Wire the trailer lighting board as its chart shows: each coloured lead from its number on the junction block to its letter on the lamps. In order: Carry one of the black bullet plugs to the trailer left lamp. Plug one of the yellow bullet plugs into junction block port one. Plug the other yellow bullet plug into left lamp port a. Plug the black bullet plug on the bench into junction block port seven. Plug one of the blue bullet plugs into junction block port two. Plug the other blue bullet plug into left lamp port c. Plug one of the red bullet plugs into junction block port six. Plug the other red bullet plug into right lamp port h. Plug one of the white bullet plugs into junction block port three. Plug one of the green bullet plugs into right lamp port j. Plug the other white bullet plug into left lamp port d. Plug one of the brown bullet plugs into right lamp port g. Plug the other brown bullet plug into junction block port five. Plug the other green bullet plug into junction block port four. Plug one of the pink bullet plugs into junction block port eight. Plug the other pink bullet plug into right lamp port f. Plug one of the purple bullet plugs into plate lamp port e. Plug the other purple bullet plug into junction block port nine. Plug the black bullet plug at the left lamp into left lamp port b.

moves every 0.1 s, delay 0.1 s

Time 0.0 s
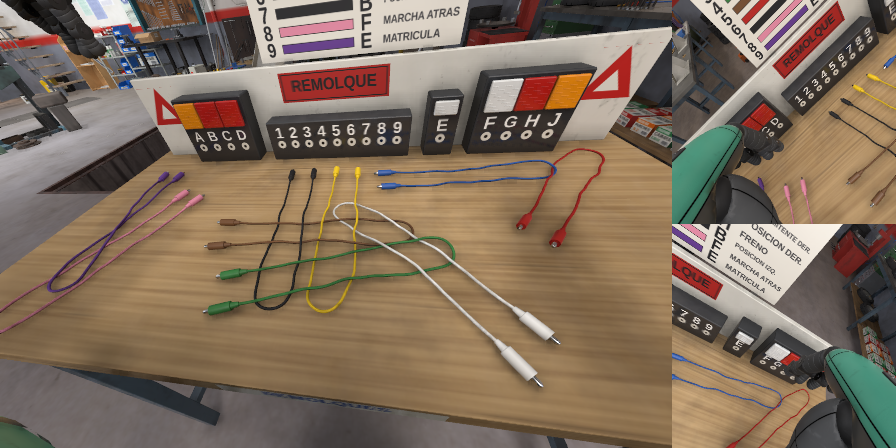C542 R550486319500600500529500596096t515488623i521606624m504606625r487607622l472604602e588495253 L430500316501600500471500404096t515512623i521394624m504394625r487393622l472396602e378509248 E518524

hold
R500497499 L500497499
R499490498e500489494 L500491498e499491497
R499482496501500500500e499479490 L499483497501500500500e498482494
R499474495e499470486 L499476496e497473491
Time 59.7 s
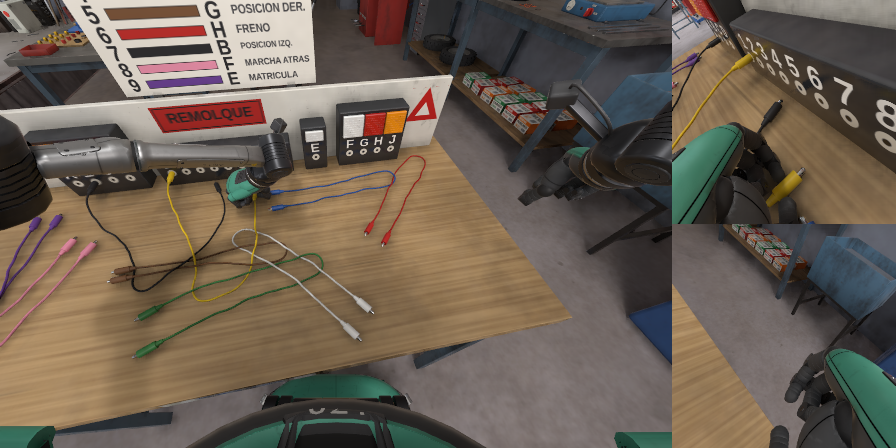C552 R588579329483597520576500564012t517527606i517567607m506543574r490540566l479539560e630532235 L449612361502596526600500490006t518468607i518438608m506457574r490460566l479461560e413537294 E500546

L500500499t500498500i501505500
Lt500498498i501504498
Lt501490494i502510494m500500498r500500498l500499498
L500500500t502482489i503516488m500500497r500500497l501500497
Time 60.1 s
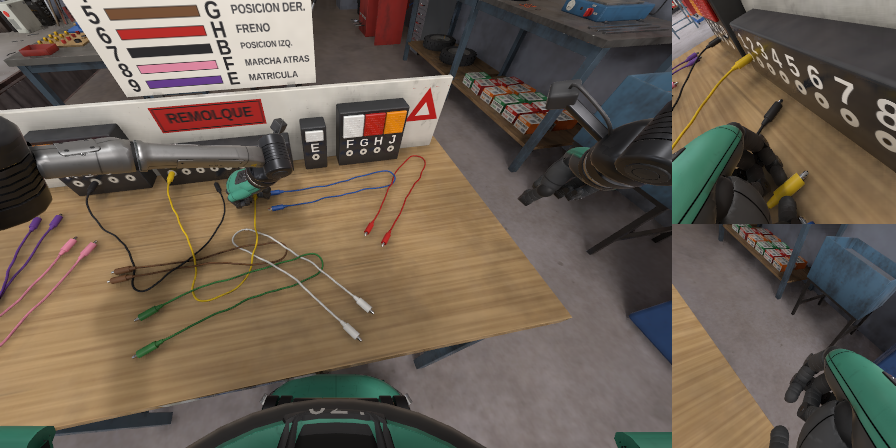C552 R588579329483597520576500564012t517527606i517567607m506543574r490540566l479539560e630532235 L449612361502596526600500490003t518468607i519442609m506457574r490460566l479461560e413537294 E500546

Lt502480488i503518487m500500497
L500499500i503519487m500500497r500500497l501499497
L500497499t504480489m500500497r500500497l501499498
L500493499m500500497l500500498
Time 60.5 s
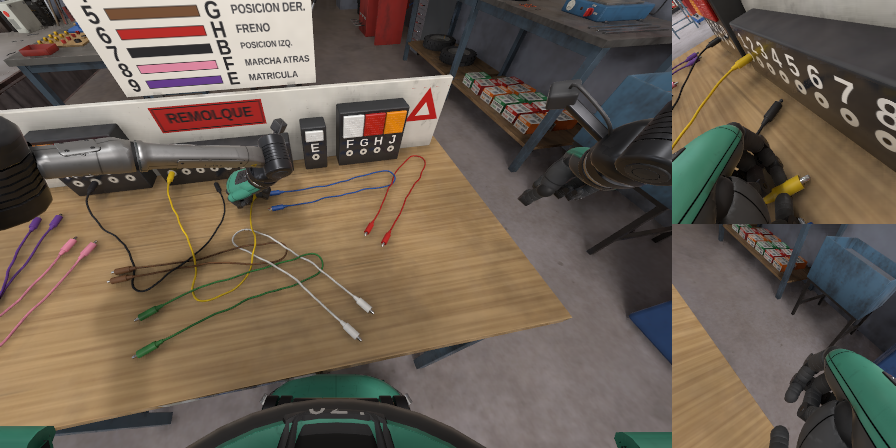C552 R588579329483597520576500564012t517527606i517567607m506543574r490540566l479539560e630532235 L449613361502597526600500490000t517465605i519443607m507457571r490460563l479461556e413537294 E500546

L500490499i504520486m500500497r500500497l500500498
L500486498
L500481497m500500497r500499497l500499498
L500478497
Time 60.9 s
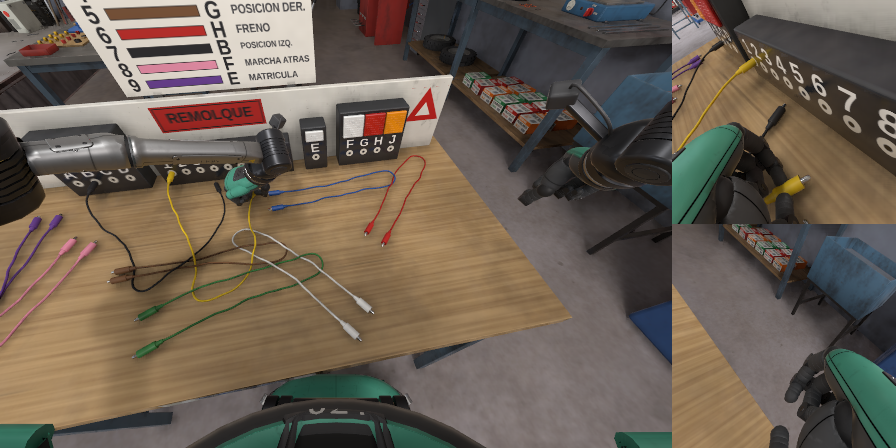C552 R588579329483597520576500564012t517527606i517567607m506543574r490540566l479539560e630532235 L449609360503596526600500490000t517465606i519444608m507457567r490460559l479460554e412535294 E500546

L499477497m500500497l500499498
L499482498499500500500m500499498r499499498
L500490499
hold
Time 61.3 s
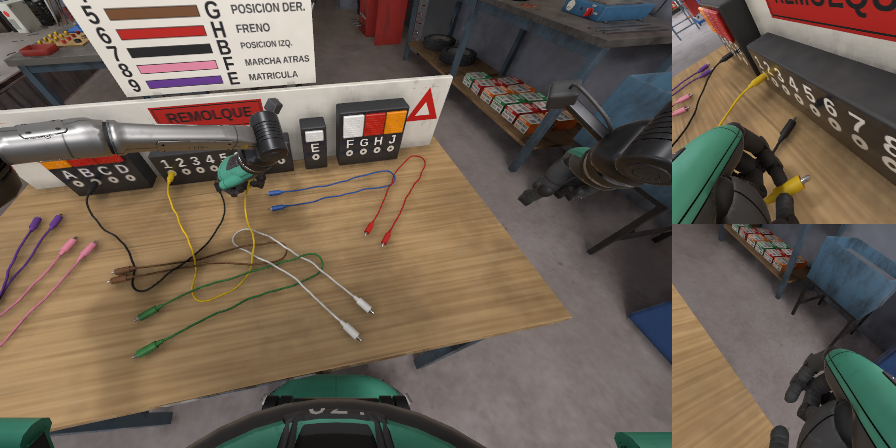C552 R588579329483597520576500564012t517527606i517567607m506543574r490540566l479539560e630532235 L449600359503597526600500490000t517465606i519444608m507456564r490459557l478459551e410531293 E500546

Li504519486m500499499r500498499l500499499
hold
hold
hold
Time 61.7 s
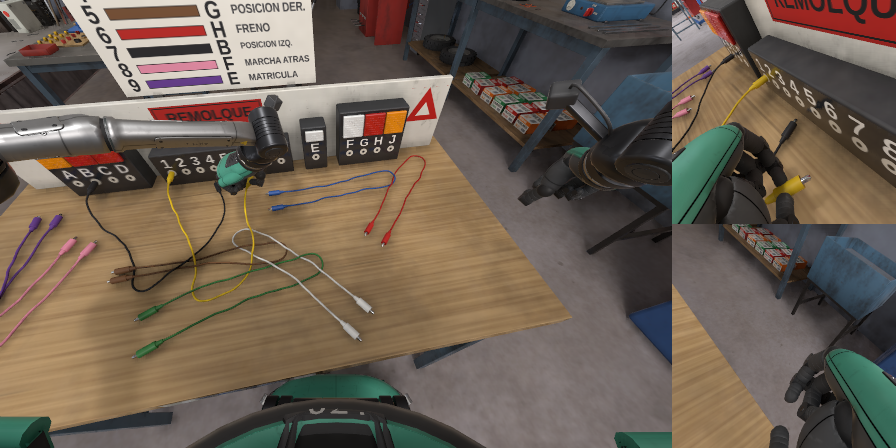C552 R588579329483597520576500564012t517527606i517567607m506543574r490540566l479539560e630532235 L449600359503597526600500490000t517465606i519444608m507455563r490457556l478458551e410531293 E500546

L494491499
L485482497500499499500
L468476494501497498500
L454479491501496497500
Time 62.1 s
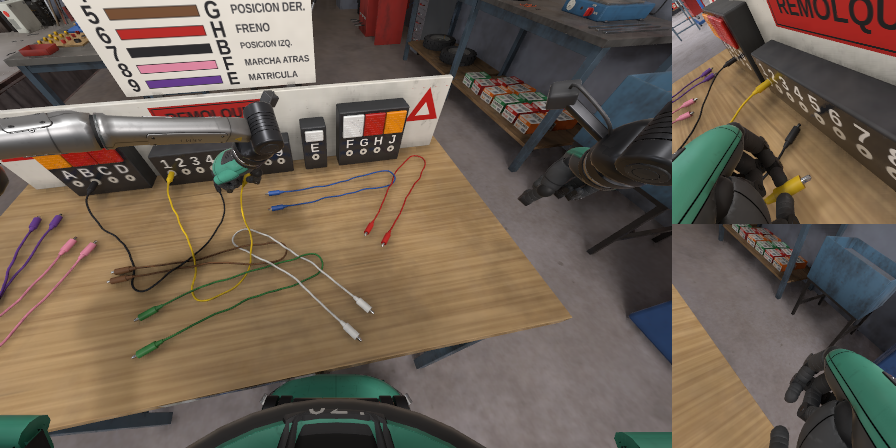C552 R588579329483597520576500565012t517527606i517567607m506543574r490540566l479539560e629532234 L445596358503597526600499491000t517465606i519444608m507455563r490457556l478458550e404529289 E500546

L444484489501495497500
L442489488501495497500
L441493488502495497500
L441496489502495497500
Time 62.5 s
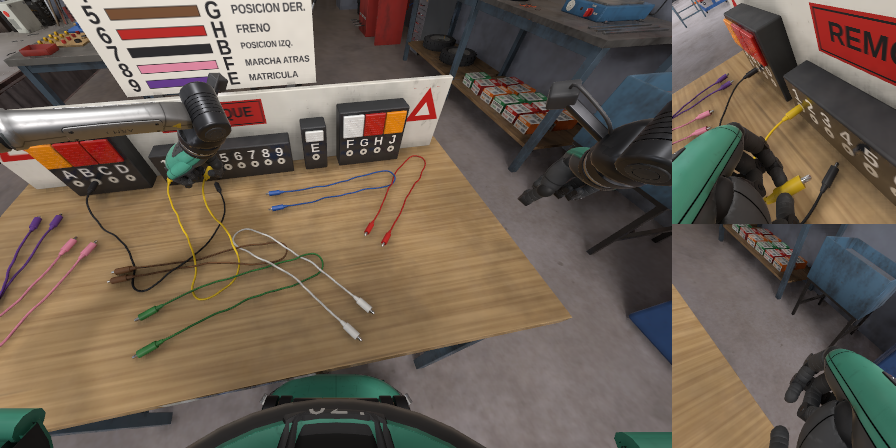C552 R588578329483597520576500565012t517527606i517567607m506543574r490540566l479539560e630532235 L424590354505596528600495497000t517465606i519444608m507455563r490457556l478458550e389527276 E500546

L441498489501495498500e473500462
L442499489501495498500e478502465
L442500489502495498500e480502464
L441502489502495498500
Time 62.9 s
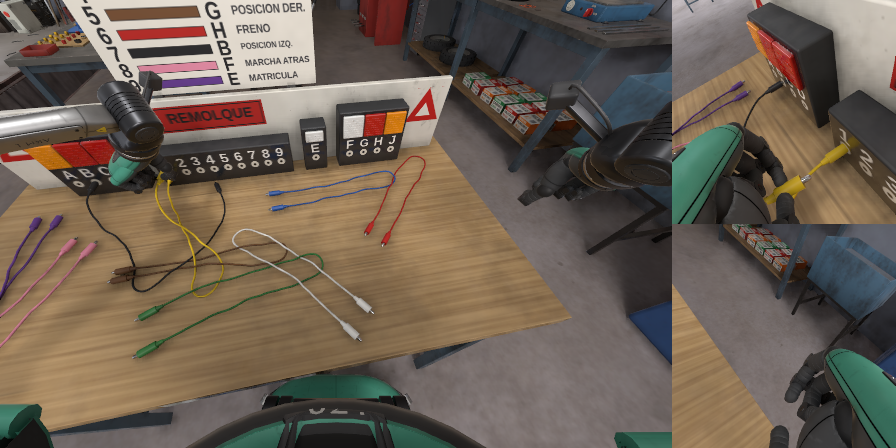C552 R588579329483596520576500564012t517527606i517567607m506543574r490540566l479539560e630532235 L403589351507595530600492503000t517465606i519444608m507455563r490457556l478458550e382528265 E500546

L441503489502495498500
L441504489501496498500
L442506490501496498500
L441507491502496498500
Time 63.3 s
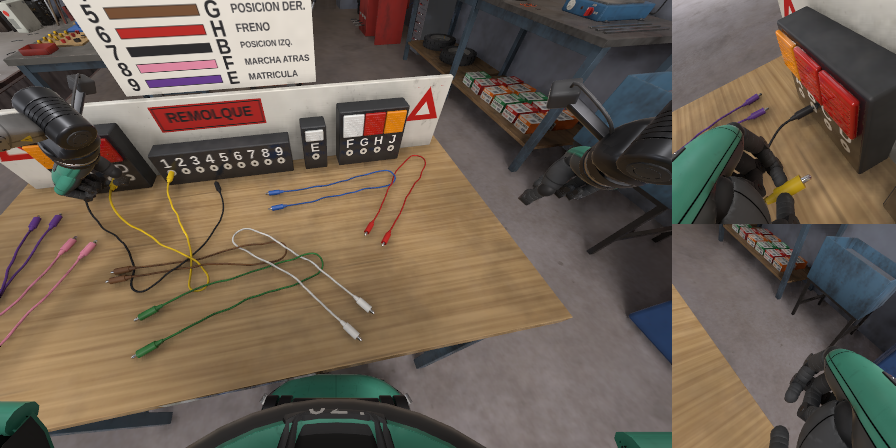C552 R588578329483597520576500564012t517527606i517567607m506543574r490540566l479539560e630532234 L377590346508594533599488509000t518465606i519444608m507455563r490457556l478458550e375530249 E500546

L442510492502496499500
L444512492501497499500
L454513495501498499500
L465513498
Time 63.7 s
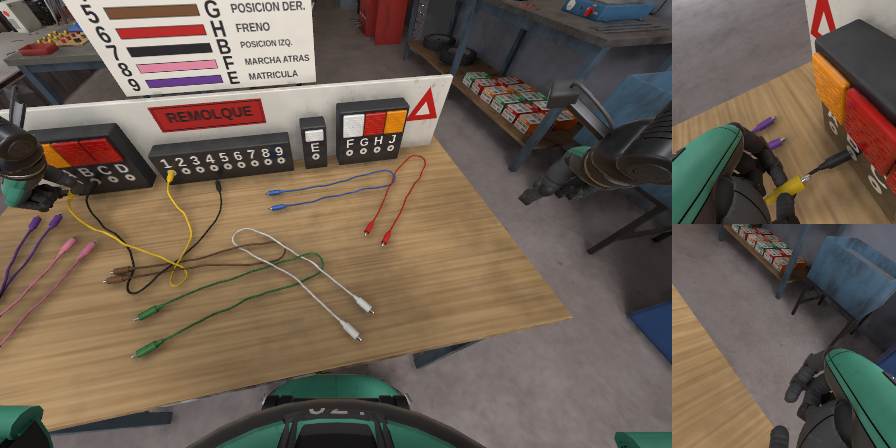C552 R588578329483597520576500564012t517527606i517567607m506543574r490540566l479539560e630532235 L357594343509593535598486513000t518465606i519444608m507455563r490457556l478458550e374532245 E500546

L479512502
L489510503
hold
hold
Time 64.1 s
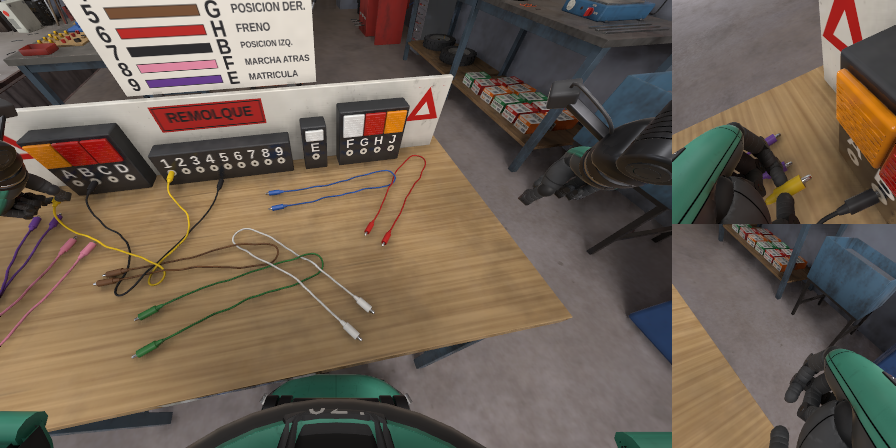C552 R588578329483597520576500564012t517527606i517567607m506543574r490540566l479539560e630532234 L346599344509593536598485514000t518465606i519444608m507455563r490457556l478458550e375533246 E500546

hold
hold
L500500500
Lt504480488
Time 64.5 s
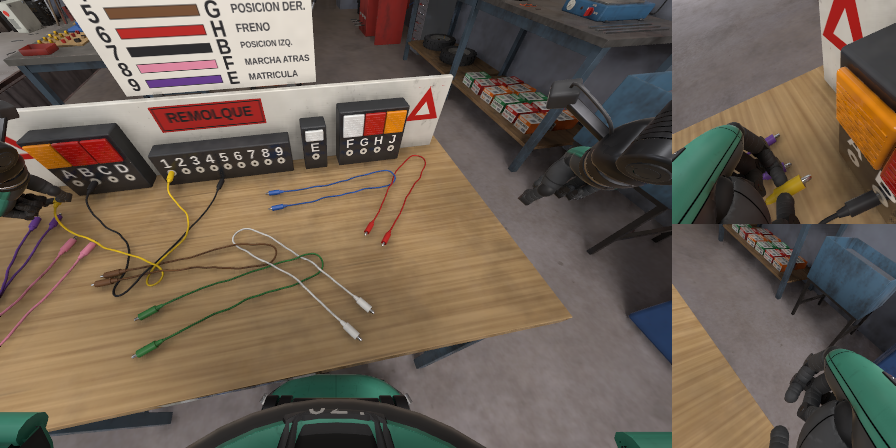C552 R588578329483597520576500564012t517527606i517567607m506543574r490540566l479539560e630532235 L346599344509593536598485514000t518465606i519444608m507455563r490457556l478458550e374533246 E500546

L500501501499500500500
L498503507495500499500e505495516
L496506514491501499500
L494507520489501498500
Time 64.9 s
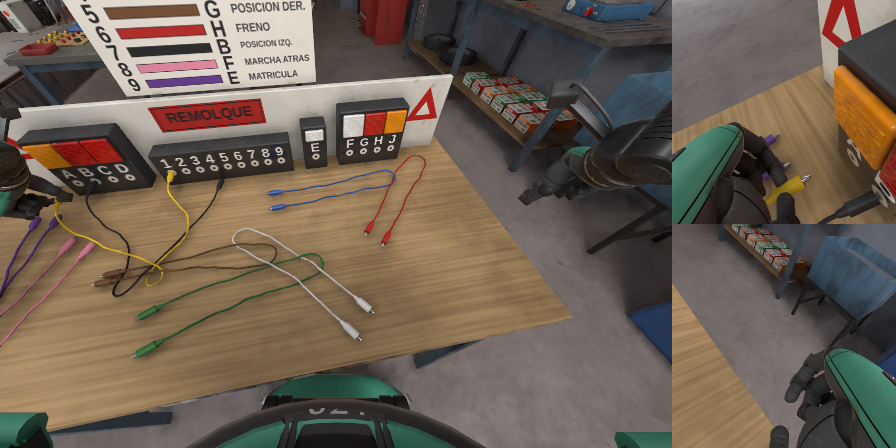C552 R588579329483597520576500564012t517527606i517567607m506543574r490540566l479539560e630532235 L346600345510594534598485515000t518465606i519444608m507455563r490457556l478458550e375533249 E500546

L494509520489501498500
L495505517491501499500
L497503513494500500500
L498501509498500500500
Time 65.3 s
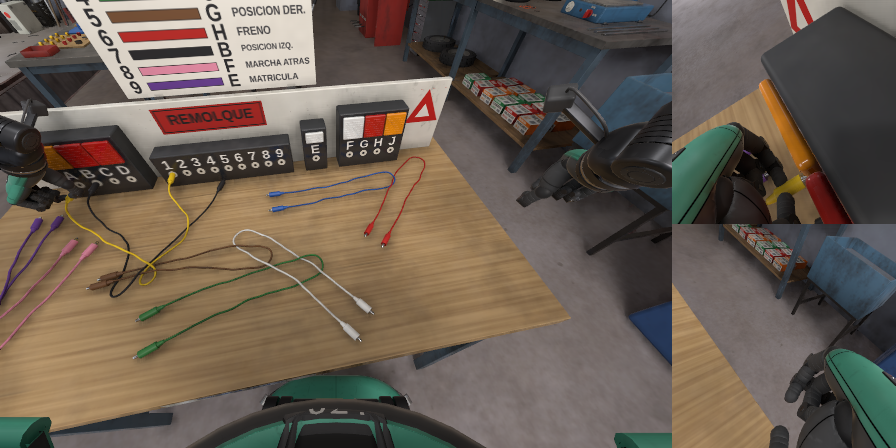C552 R588579329483597520576500564012t517527606i517567607m506543574r490540566l479539560e630532235 L344604352513597519598484515000t518465606i519444608m507455563r490457556l478458550e383533266 E500546

L499500507
L498499506
L499499506
L499499507
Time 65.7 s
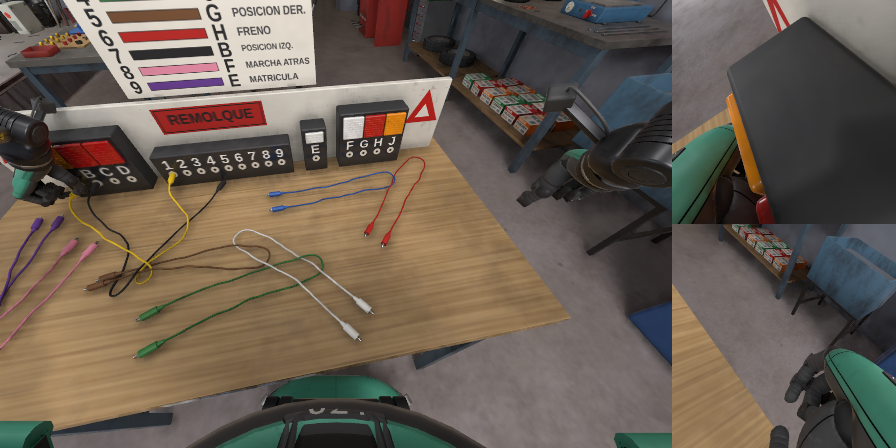C552 R588579329483597520576500564012t517527606i517567607m506543574r490540566l479539560e630532235 L343604355513597518598484515000t518465606i519444608m507455563r490457556l478458550e385534270 E500546

L499500507
hold
hold
L500500503
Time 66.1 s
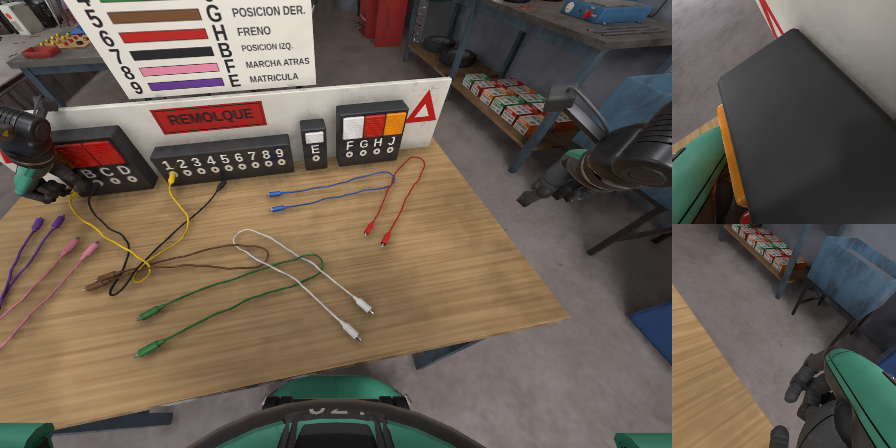C552 R588579329483596520576500564012t517527606i517567607m506543574r490540566l479539560e629532235 L343604357513597518598485515000t518465606i519444608m507455563r490457556l478458550e386535272 E500546

hold
hold
L500500506
L500500508
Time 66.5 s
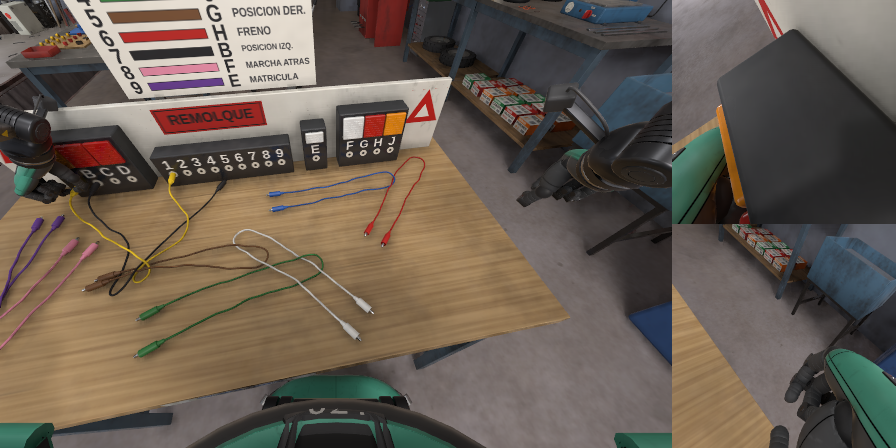C552 R588579329483596520576500564012t517527606i517567607m506543574r490540566l479539560e629532235 L343604357512598518598485515000t517465606i519444608m507455563r490457556l478458550e386535272 E500546

L501500510
L501500509
L501500508
Lt506480489i505519485
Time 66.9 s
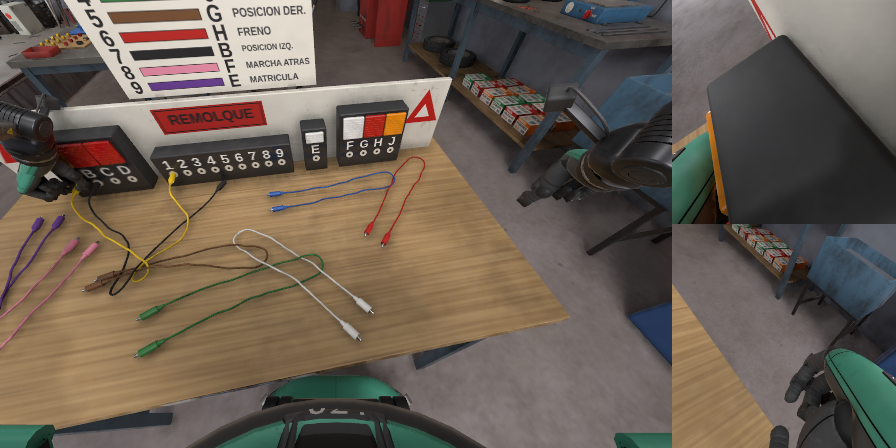C552 R588579329483596520576500564012t517527606i517567607m506543574r490540566l479539560e629532235 L342604359512598518598485516000t517465606i519444608m507455563r490457556l478458550e388535275 E500546

L499500508
L497500508
Lt504480487
L498500508
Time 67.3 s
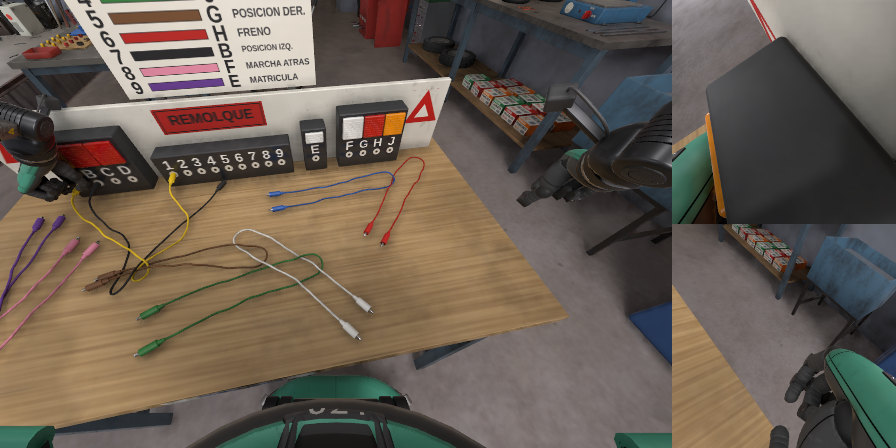C552 R588579329483596520576500564012t517527606i517567607m506543574r490540566l479539560e629532236 L342604359512598518598485516001t516465606i519444608m507455563r490457556l478458550e388536276 E500546

L499500509
hold
L500499508
hold
